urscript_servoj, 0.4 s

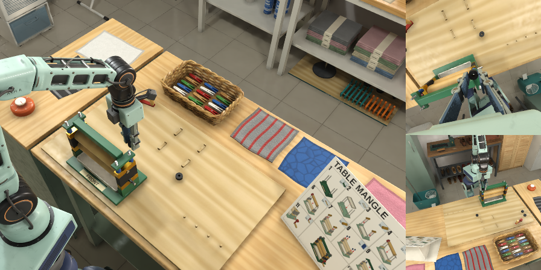R joints 26 2 -1 118 0 60 -2, 354 -169 261, 0 -1 -100, -43 -90 1, 25. Torso joints 415. Base. Camera -270 -619 1253, 58 20 -79, 37 -93 3
servoj([0.4598, 0.0328, -0.0178, 2.0657, -0.0066, 1.0440, -0.0278])
rq_move(208)
set_torso([0.415])
set_base([0.000, 0.000, 0.0000])

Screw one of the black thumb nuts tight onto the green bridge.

servoj([0.4591, 0.0201, -0.0181, 2.0979, -0.0070, 1.0239, -0.0276])
rq_move(222)
set_base([0.000, 0.000, 0.0002])
